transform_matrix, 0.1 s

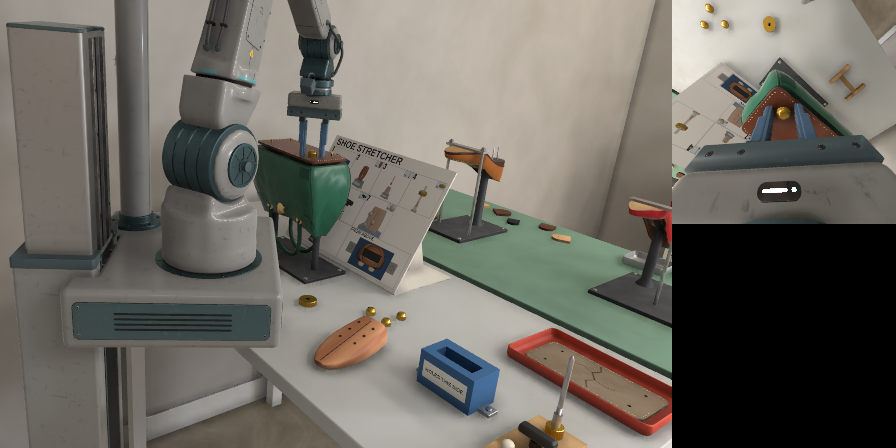R 253 359 288, 1 0 -100, -97 23 -1, 30. Base. Camera 104 -886 555, 16 93 -32, 99 -14 9
matrix: -0.230 -0.973 0.007 0.253 -0.973 0.230 0.003 0.359 -0.005 -0.006 -1.000 0.288; gripper: 0.030
base: 0.000 0.000 0.000

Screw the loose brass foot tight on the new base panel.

matrix: 0.295 -0.955 0.005 0.253 -0.955 -0.295 0.006 0.360 -0.005 -0.006 -1.000 0.288
